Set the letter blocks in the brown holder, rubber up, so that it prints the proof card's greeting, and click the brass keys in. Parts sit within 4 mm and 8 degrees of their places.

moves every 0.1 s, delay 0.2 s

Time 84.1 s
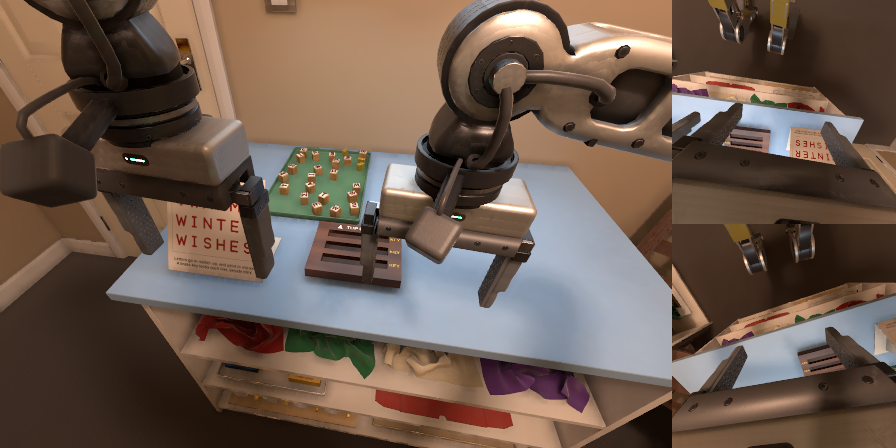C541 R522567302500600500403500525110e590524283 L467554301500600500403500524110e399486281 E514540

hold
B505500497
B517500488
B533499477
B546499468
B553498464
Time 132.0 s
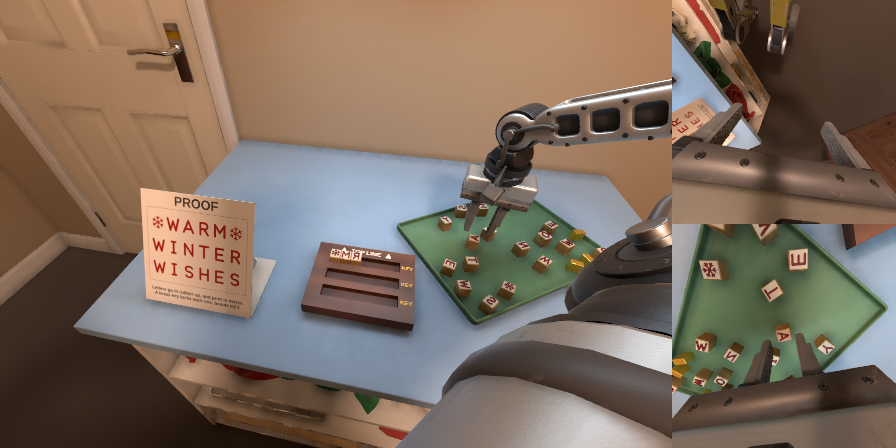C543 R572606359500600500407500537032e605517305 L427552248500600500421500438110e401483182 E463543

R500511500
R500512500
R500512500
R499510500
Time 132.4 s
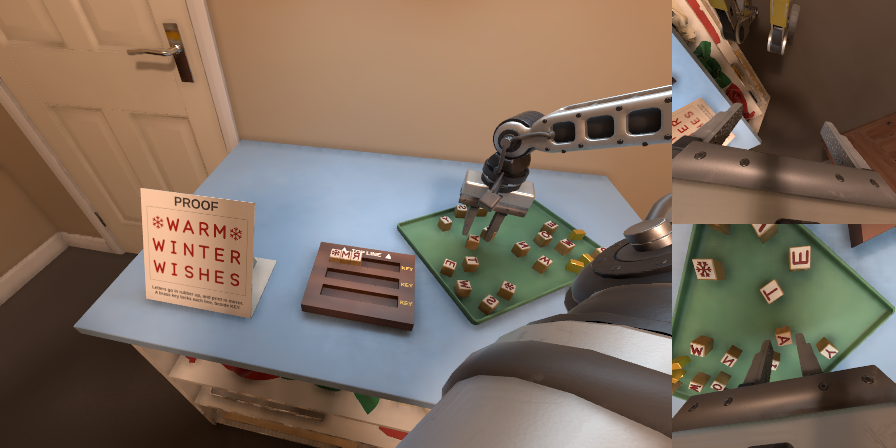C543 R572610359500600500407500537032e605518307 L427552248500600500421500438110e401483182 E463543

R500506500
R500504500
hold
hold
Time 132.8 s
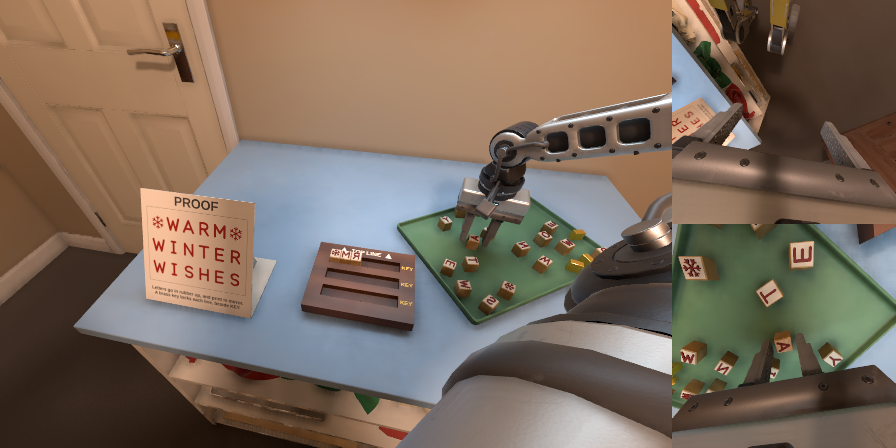C543 R572613359500600500407500537032e604520307 L427552248500600500421500438110e401483182 E463543

R500500500500500500480
hold
hold
hold
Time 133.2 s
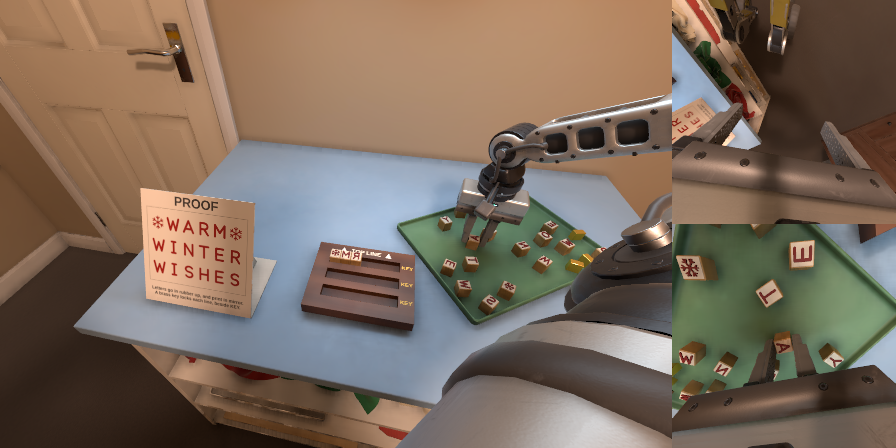C543 R572614359500600500407500537021e604520308 L427552248500600500421500438110e401483182 E463543

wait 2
R500496500
R500491500
R500484500
R500478500500501500500
R497476499500503500500e504494492
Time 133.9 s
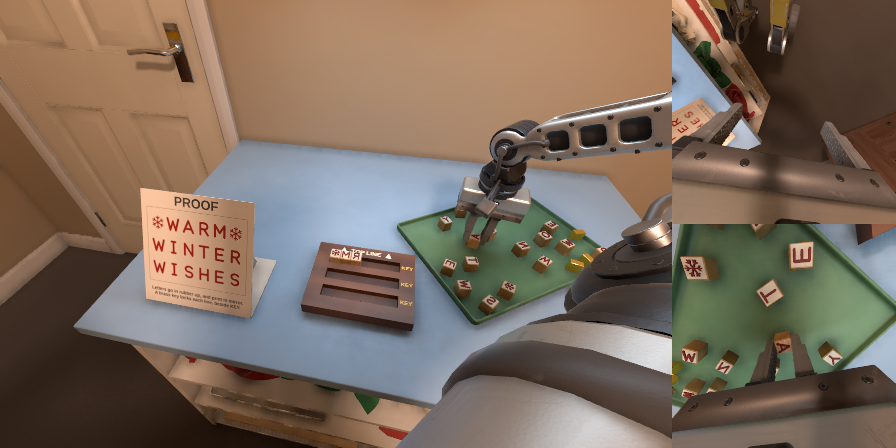C543 R572611359500600500407500537021e605518306 L427552248500600500421500438110e401483182 E463543

R491479497500506500500
R479487494500514500500
R467494491500523500500
R456498488499531500500
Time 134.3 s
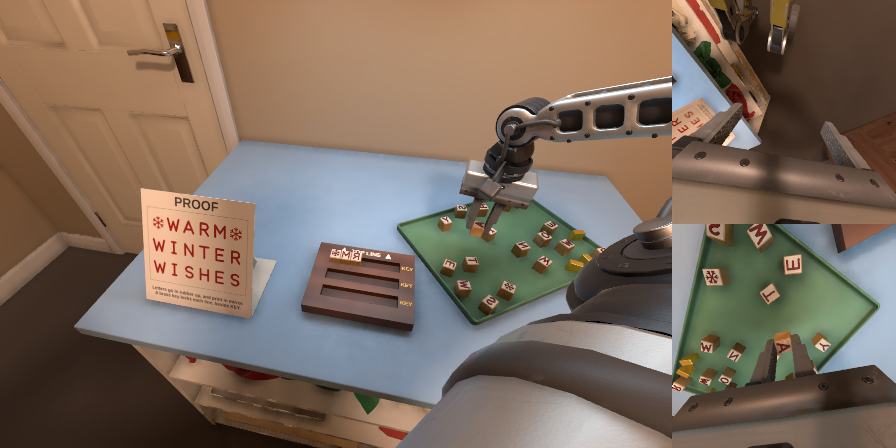C543 R569602358500600501410500544021e606517304 L427552248500600500421500438110e401483182 E463543

R450499486499536501500
R448500486500537501500
R447501486500537500500
R447501485500538500500
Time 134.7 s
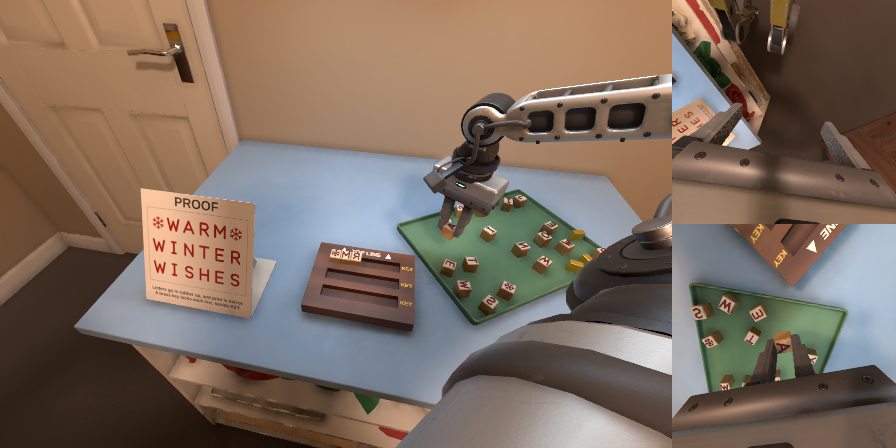C543 R550601353500600500440500580021e603525311 L427552248500600500421500438110e401483182 E463543

R448501485500538500500
R452501487500535500500
R458503489500530500500
R471505492500521500500
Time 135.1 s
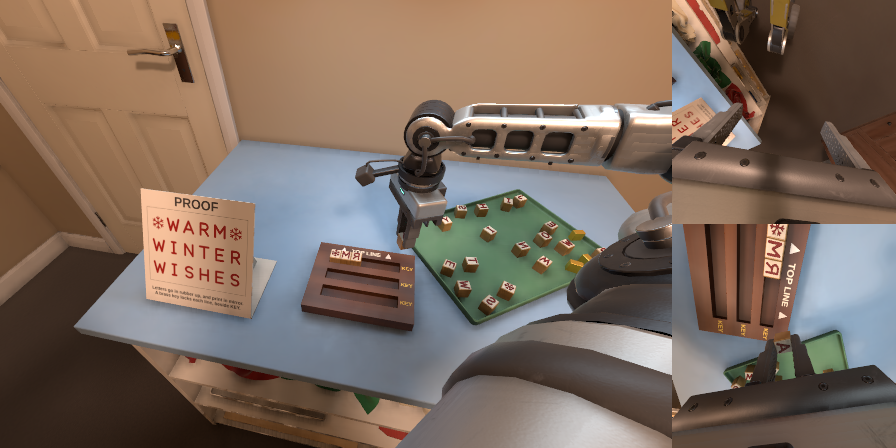C543 R527601346500600500491500600021e592543321 L427552248500600500421500438110e401483182 E463543

R484505495500512500500
R494504498500506501500
hold
R500501500500500500500
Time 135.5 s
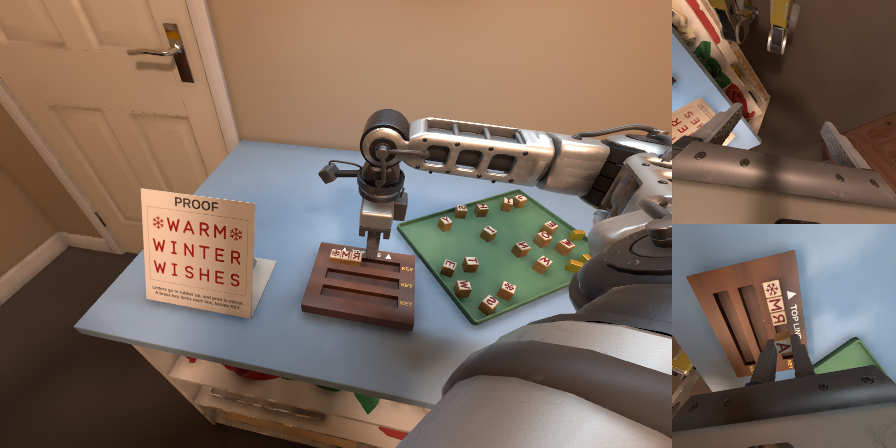C543 R516603343500600500518500598021e586550324 L427552248500600500421500438110e401483182 E463543

hold
hold
hold
R500503500
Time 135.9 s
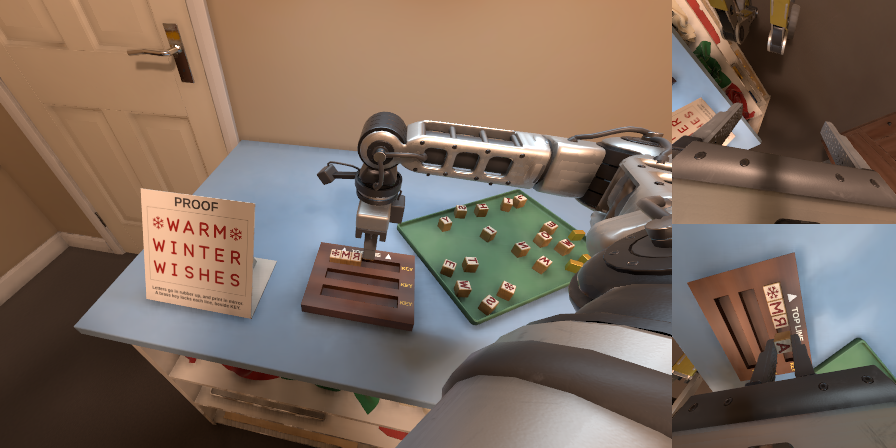C543 R516603343500600500518500598021e586550324 L427552248500600500421500438110e401483182 E463543

R500507500
R500509500
R500509500
R500508500
R500507500
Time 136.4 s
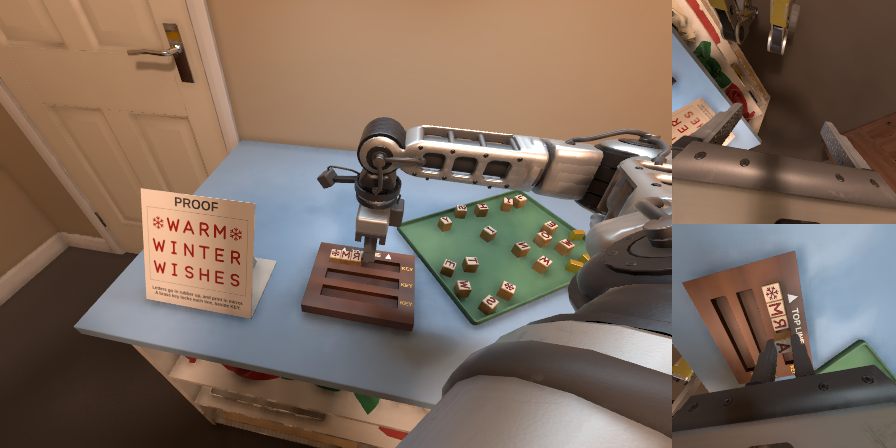C543 R516606343500600500518500598021e586551324 L427552248500600500421500438110e401483182 E463543

R500506500
R500506500
R499506500
R498505500
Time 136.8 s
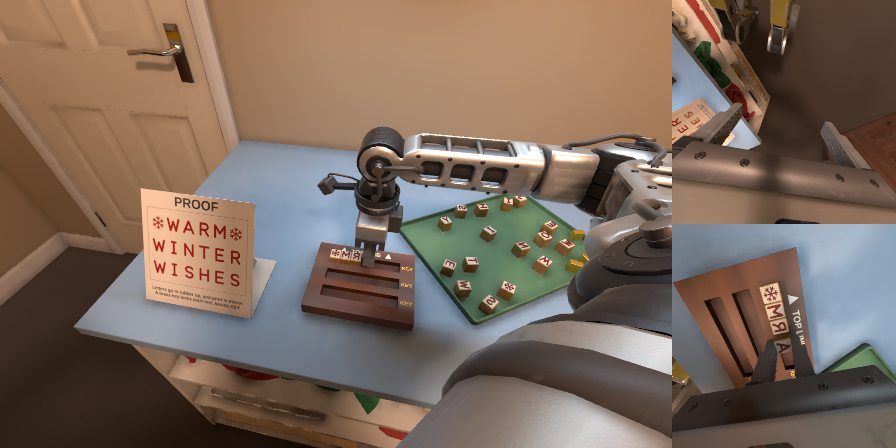C543 R516609343500600500518500598021e586552324 L427552248500600500421500438110e401483182 E463543

R498505501
R498504501
R499502500
hold
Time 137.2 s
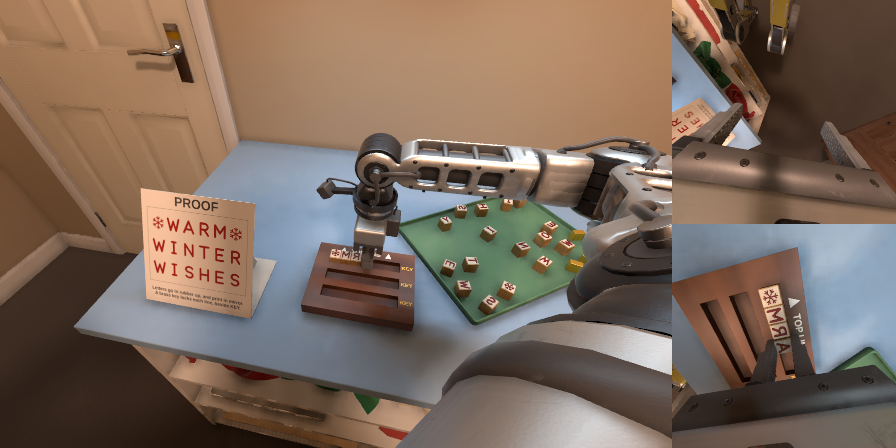C543 R515612343500600500518500598021e585553324 L427552248500600500421500438110e401483182 E463543

hold
R499501500500500500515
R499501500500500500507
hold
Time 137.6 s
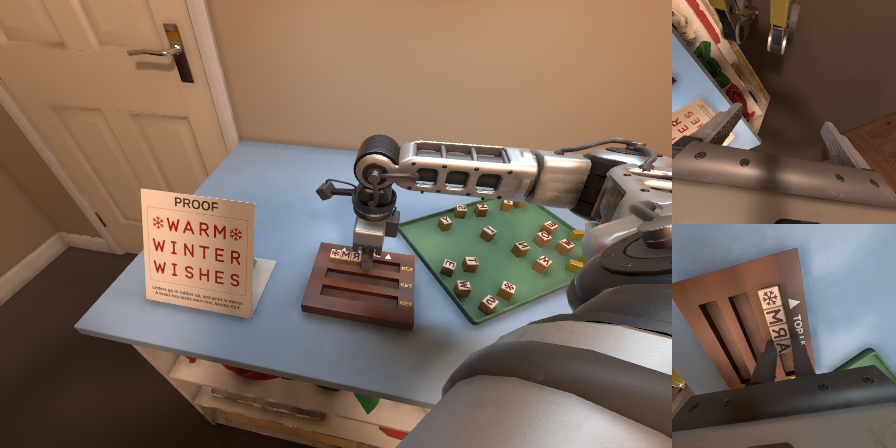C543 R515612343500600500518500598035e584553324 L427552248500600500421500438110e401483182 E463543

hold
hold
hold
hold
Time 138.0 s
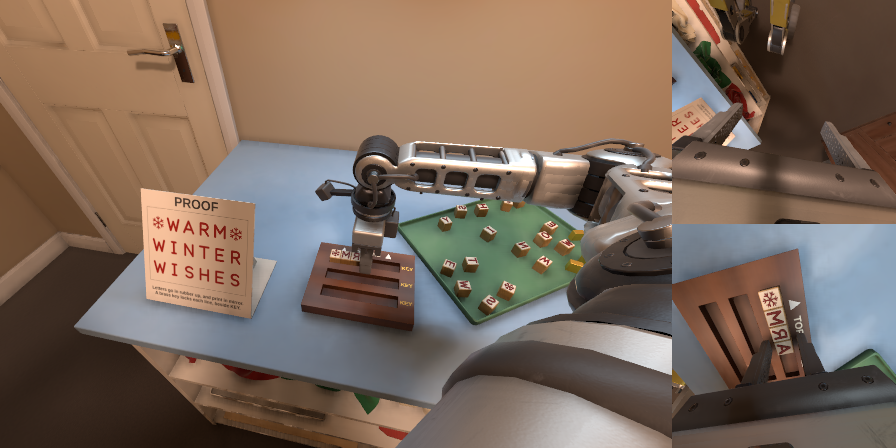C543 R515612343500600500518500598028e584553324 L427552248500600500421500438110e401483182 E463543

hold
R501498500
R501495500
R500489500
R500484500
R502483500500503500504
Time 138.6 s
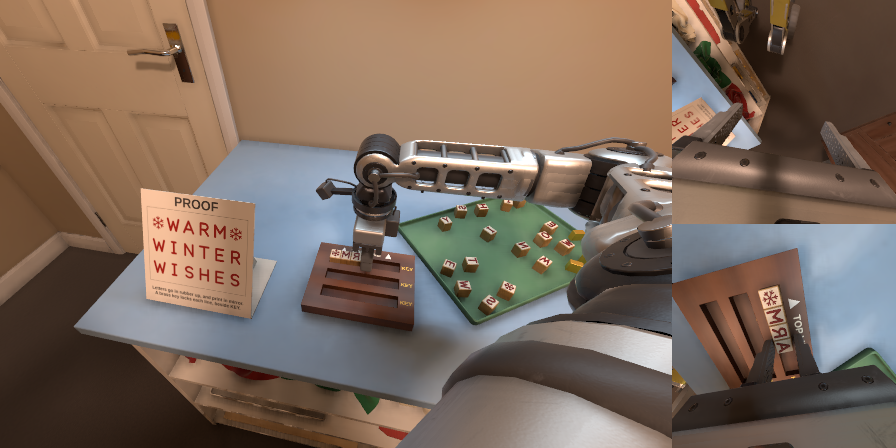C543 R515610343500600500518500598028e585552324 L427552248500600500421500438110e401483182 E463543

R506487500500508500500
R513493500500517500500
R522498500500528500500
R527500500500536500500
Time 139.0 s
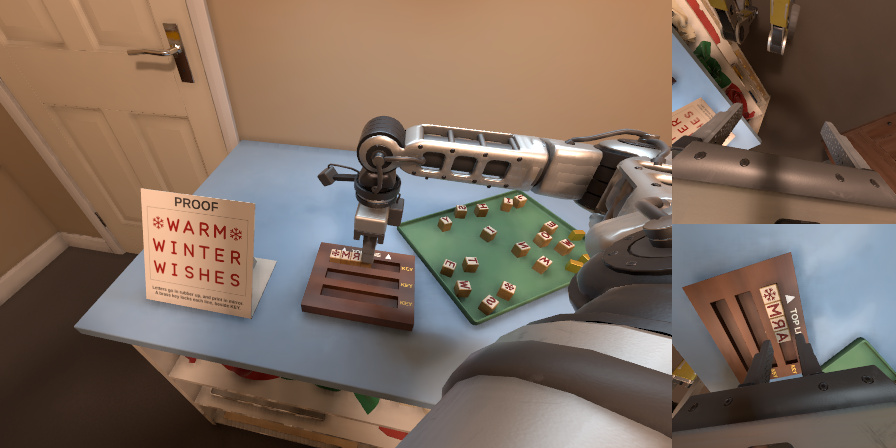C543 R517604343500600500527500596032e587549323 L427552248500600500421500438110e401483182 E463543

R530500500500540500500
R532500500500542500500
R533500500500543500500
R532500500500543500500
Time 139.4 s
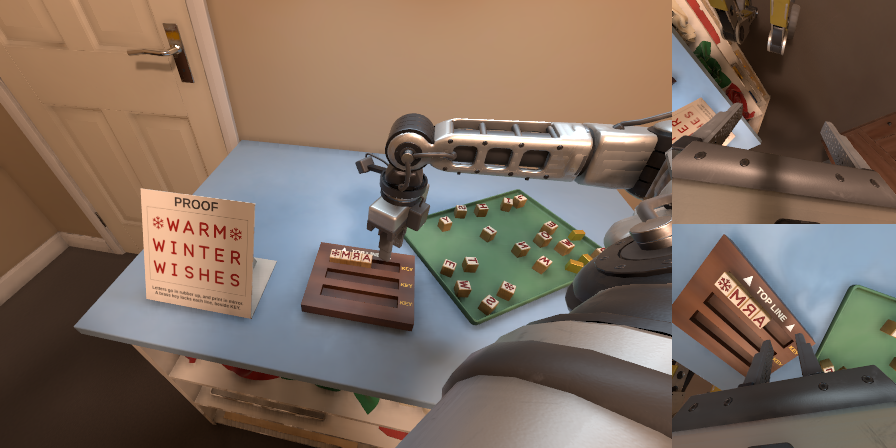C543 R529604343500600500573500568032e597537317 L427552248500600500421500438110e401483182 E463543

R532500500499543500500
R532500500499543500500e510471483
R532500501500543500500e508474483
R532499500500542500500e508476482
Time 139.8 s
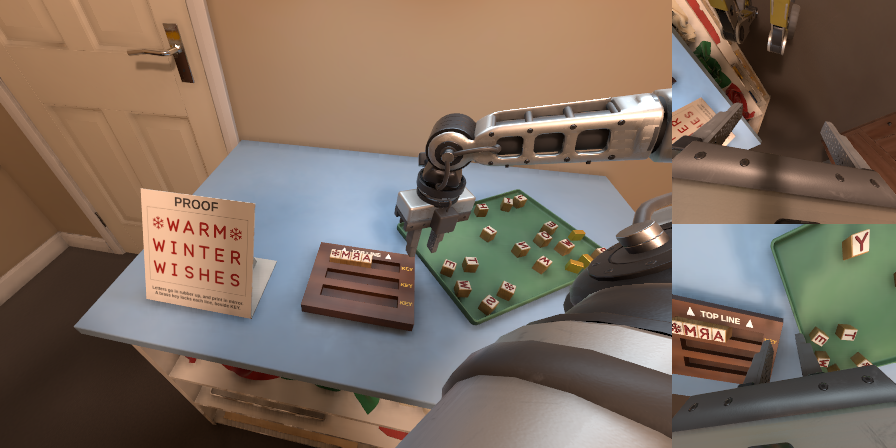C543 R543604343500600500600500510032e603523310 L427552248500600500421500438110e401483182 E463543

R533499500500542500500e505476483
R532500500500543500500
R532501500500543500500
R532500501500542500500
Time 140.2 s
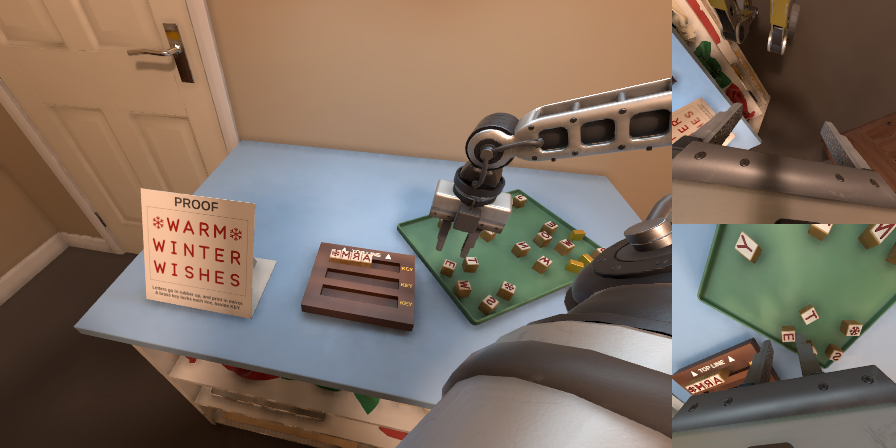C543 R557604344500600500586500448032e605512303 L427552248500600500421500438110e401483182 E463543

R532500500500542499500
R532500500500542499500
R532500500500542500500
R532500500500543500500
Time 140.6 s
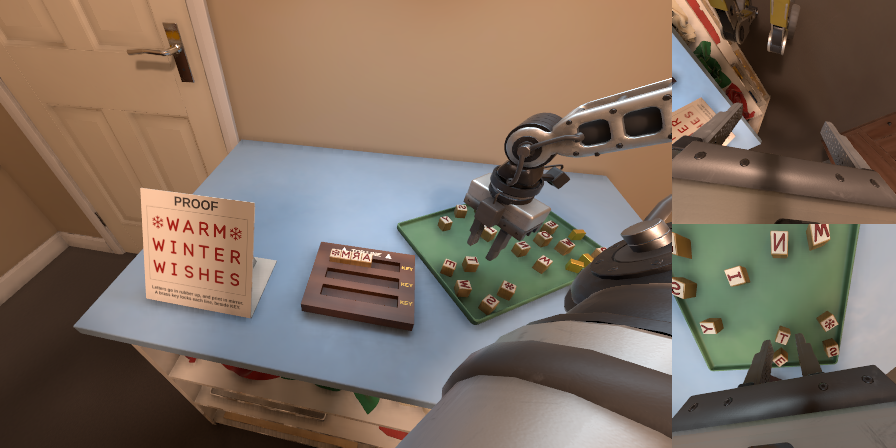C543 R571604344500600500537500407032e606505297 L427552248500600500421500438110e401483182 E463543

R533500500499543500500e501493491
R532500500500542500500e502495491
R532500500500542500500
R530501500500540500500
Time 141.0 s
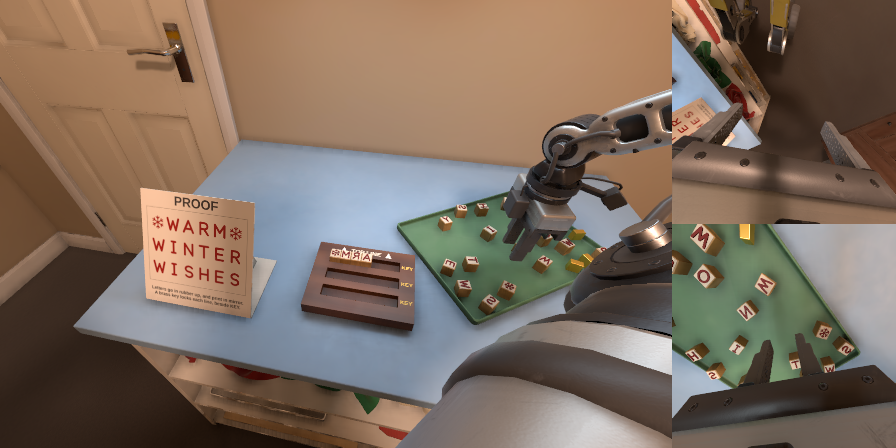C543 R585604344500600500474500404032e606501293 L427552248500600500421500438110e401483182 E463543

R528503500500536500500
R522504500500528500500
R513505500500518500500
R506504500500509500500
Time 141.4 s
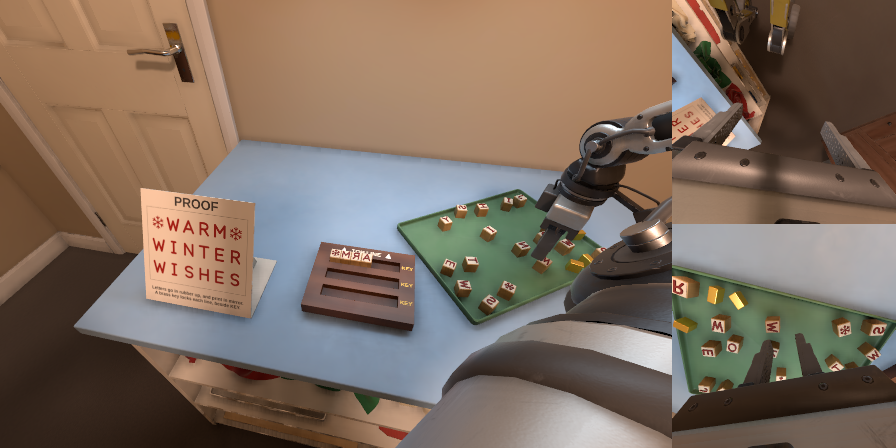C543 R598605344500600500426500433032e606500293 L427552248500600500421500438110e401483182 E463543

R502503500
R500502500
hold
hold
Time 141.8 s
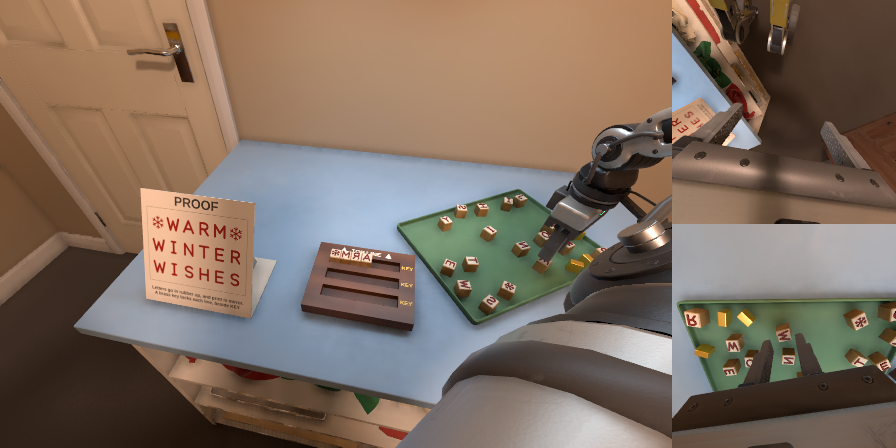C543 R600606344500600500418500443032e606500293 L427552248500600500421500438110e401483182 E463543

hold
R500503500500499500500
R500507500500498500500
R500511500
R500512500500499500500
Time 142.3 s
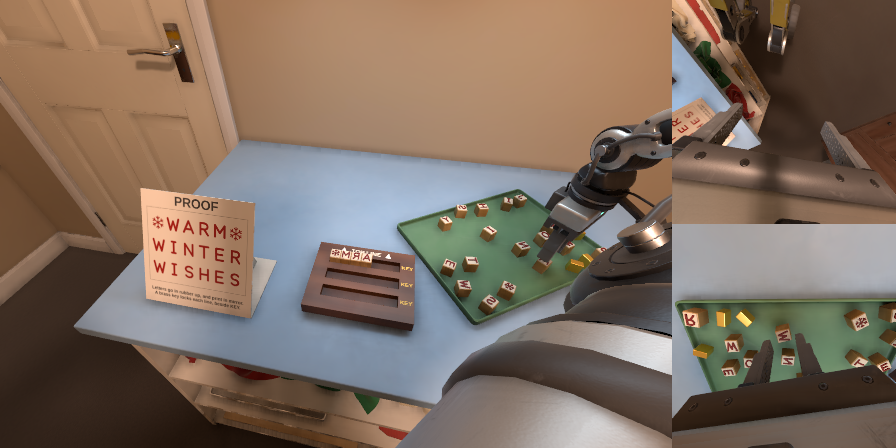C543 R600607344500600500419500442032e606501294 L427552248500600500421500438110e401483182 E463543

R500512500
R501510500
R500506500
R500503500
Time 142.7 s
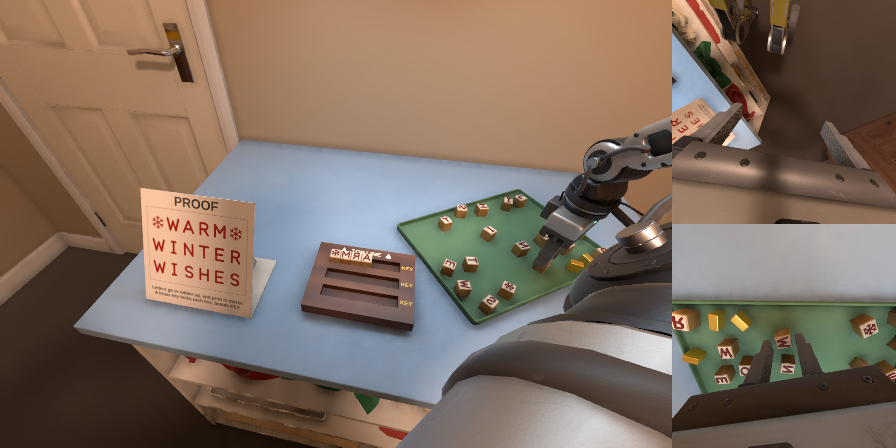C543 R600612344500600500419500441032e606504296 L427552248500600500421500438110e401483182 E463543

hold
R500501500
R500500500500500500480
hold
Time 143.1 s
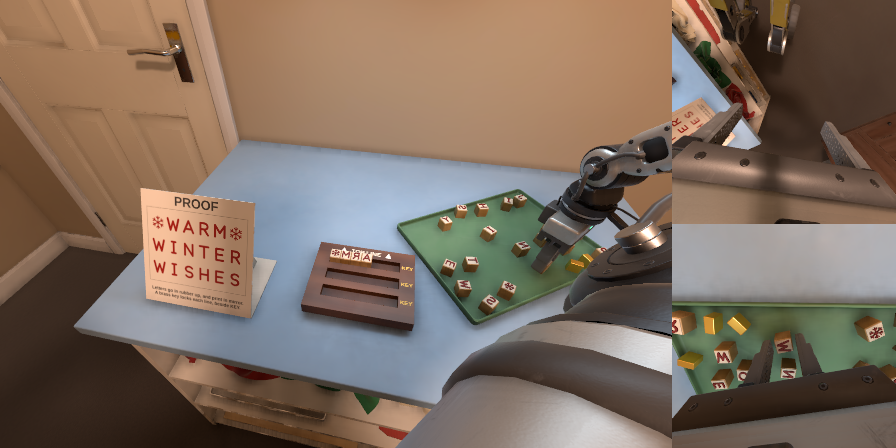C543 R600613344500600500419500441032e606504297 L427552248500600500421500438110e401483182 E463543

hold
hold
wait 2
R500497500
R500492500
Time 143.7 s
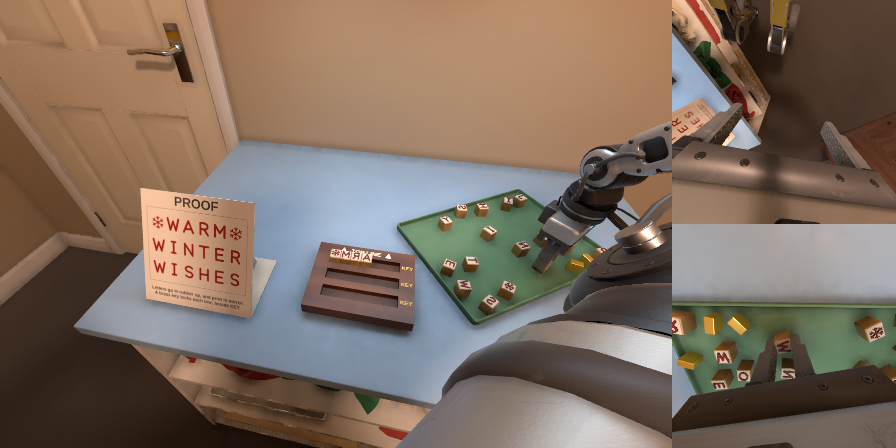C543 R600613344500600500419500441021e606504297 L427552248500600500421500438110e401483182 E463543

R500484500e501494492
R499478500500499500500e501491488
R498477500500497500500e500490488
R494479500499492500500e500491490
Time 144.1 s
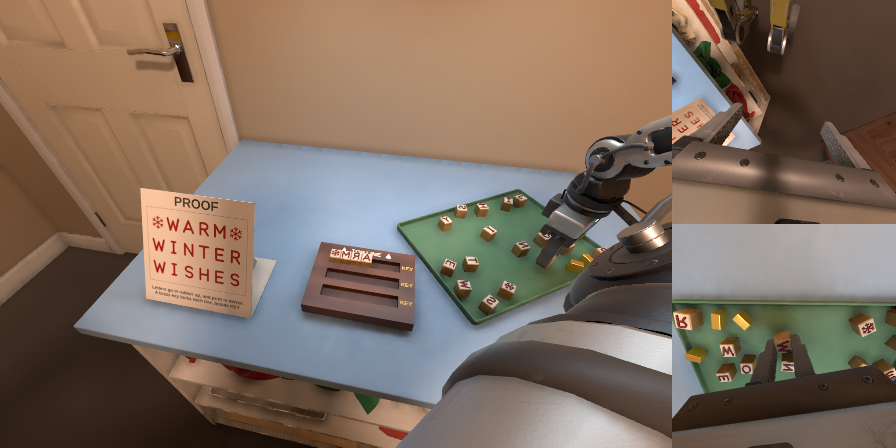C543 R600607344500600500420500440021e606501293 L427552248500600500421500438110e401483182 E463543

R487486500499482500500
R480493500500472500500
R474498500500464500500
R471499500500460500500
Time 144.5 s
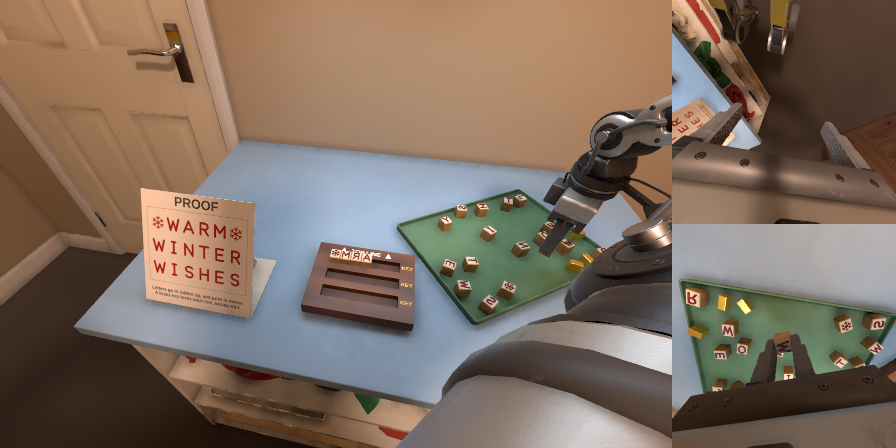C543 R595601344500600500438500422021e606499291 L427552248500600500421500438110e401483182 E463543

R470500499500458500500
R469500499500457500500e503509504
R469501499500457501500
R469500500500457501500
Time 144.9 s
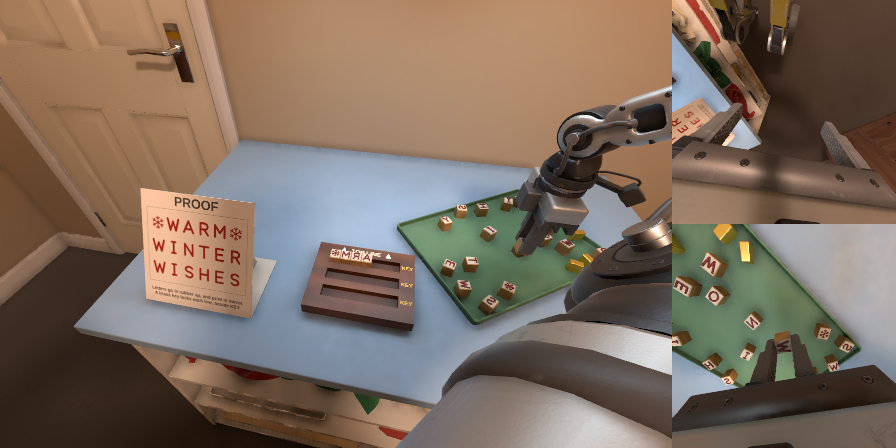C543 R582601344500600500495500400021e606501293 L427552248500600500421500438110e401483182 E463543

R469500500500457500500
R469500499501457500500
R470500499500457500500
R470500499500457500500
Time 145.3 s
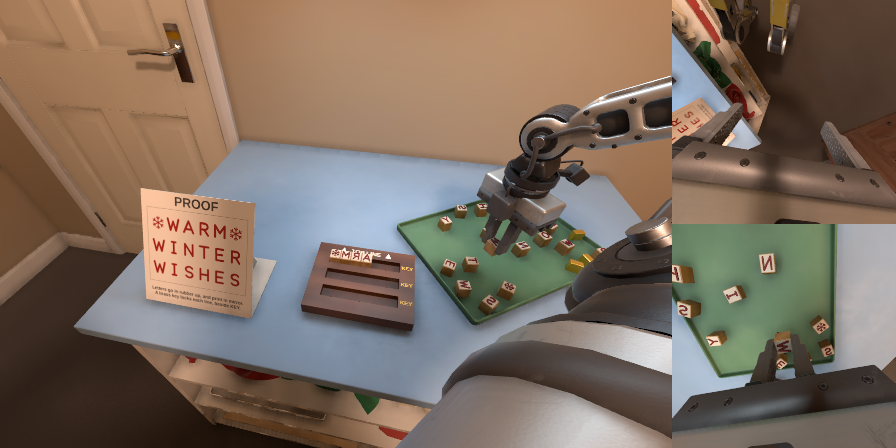C543 R569601343500600500557500418021e606506297 L427552248500600500421500438110e401483182 E463543

R469501500500457501500
R469500500500457501500
R469500499500457500500
R469500499500457500500
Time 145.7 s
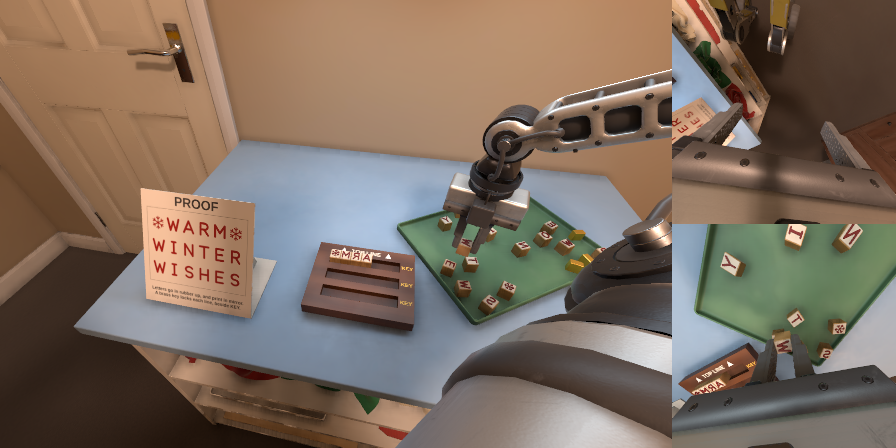C543 R555601343500600500595500469021e605512303 L427552248500600500421500438110e401483182 E463543

R469500499500457500500
R469500499500457500500
R469500500500456500500
R470500500500456501500
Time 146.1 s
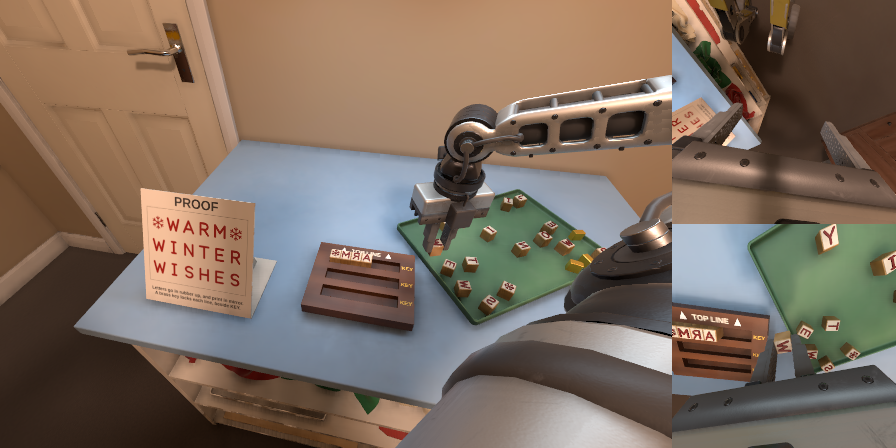C543 R542601342500600500594500534021e603524311 L427552248500600500421500438110e401483182 E463543

R470501500500457501500
R470501499501458500500
R472502499501461500500
R475503500500466500500e482524513
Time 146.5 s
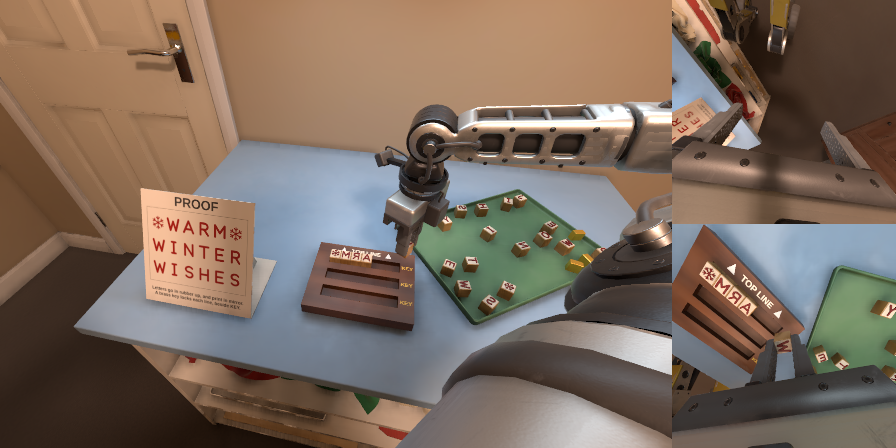C543 R529601342500600500554500584021e596538318 L427552248500600500421500438110e401483182 E463543

R483504500500476500500e487514509
R491505500500487500500
R496504499500495500500
R499503500
